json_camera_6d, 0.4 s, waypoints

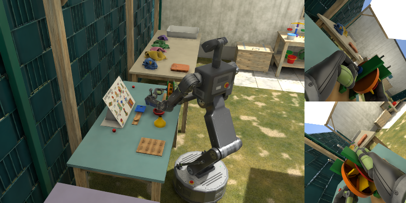R 153 -131 2453, -79 -35 49, 61 -39 70, 30, tips 55 104 75, 27 143 96, 4 153 102, -17 145 97, -40 123 85. L 121 -111 2447, 95 -18 25, 31 55 -78, 0, tips 21 -44 80, 17 -51 125, 6 -44 75, -10 -40 67, -22 -38 60. Base. Camera 1282, 2 -85 -52
{"right": {"position": [0.153, -0.131, 2.453], "rotation": [0.055, -0.852, -0.520, 0.605, -0.386, 0.697], "gripper": 0.030, "thumb": [0.055, 0.104, 0.075], "index": [0.027, 0.143, 0.096], "middle": [0.004, 0.153, 0.102], "ring": [-0.017, 0.145, 0.097], "little": [-0.040, 0.123, 0.085]}, "left": {"position": [0.121, -0.111, 2.447], "rotation": [-0.001, -0.819, -0.574, 0.310, 0.546, -0.779], "gripper": 0.000, "thumb": [0.021, -0.044, 0.080], "index": [0.017, -0.051, 0.125], "middle": [0.006, -0.044, 0.075], "ring": [-0.010, -0.040, 0.067], "little": [-0.022, -0.038, 0.060]}, "base": [0.000, 0.000, 0.000]}

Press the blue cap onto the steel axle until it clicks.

{"right": {"position": [0.142, -0.135, 2.451], "rotation": [0.062, -0.851, -0.521, 0.605, -0.383, 0.698], "gripper": 0.030, "thumb": [0.055, 0.104, 0.075], "index": [0.027, 0.143, 0.096], "middle": [0.004, 0.153, 0.103], "ring": [-0.017, 0.145, 0.097], "little": [-0.040, 0.122, 0.086]}, "left": {"position": [0.138, -0.107, 2.448], "rotation": [0.000, -0.819, -0.573, 0.295, 0.548, -0.783], "gripper": 0.000, "thumb": [0.021, -0.044, 0.080], "index": [0.015, -0.051, 0.125], "middle": [0.006, -0.043, 0.075], "ring": [-0.010, -0.040, 0.067], "little": [-0.023, -0.038, 0.061]}, "base": [0.000, 0.000, 0.000]}
